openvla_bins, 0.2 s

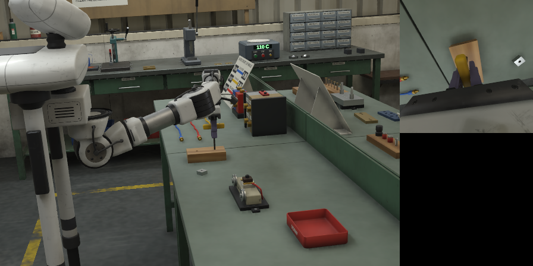R 56 5 2135, 5 96 26, 8 25 -96, 15. Base. Camera 675, -5 -96 -27

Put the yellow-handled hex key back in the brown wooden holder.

128 132 129 128 128 128 0 128 128 128
